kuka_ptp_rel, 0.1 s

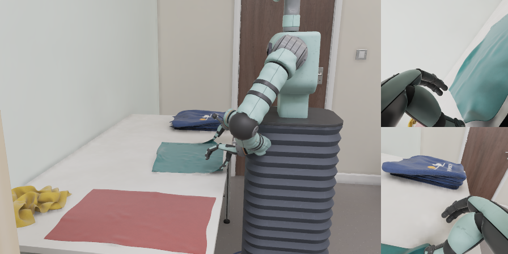R joints -15 12 -24 108 -13 -105 169, 311 -311 837, 55 -15 -82, -19 -98 5, 55, tips 13 5 104, 17 73 105, 3 73 105. L joints 32 38 -107 113 -13 -111 144, 280 117 850, 55 0 -84, -82 18 -54, 56, tips 12 -5 105, 18 -73 105, 3 -73 105. Torso joints 375. Base. Camera 167 1491 1359, 15 -96 -25, -99 -15 0

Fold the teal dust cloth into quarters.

R: PTP_REL {A1 -0.27, A2 -0.19, A3 0.70, A4 0.26, A5 -0.32, A6 0.67, A7 -0.93}
R: GRIP(55.2)
L: PTP_REL {A1 0.01, A2 0.28, A3 0.00, A4 0.41, A5 -0.03, A6 -0.09, A7 -0.08}
L: GRIP(55.8)
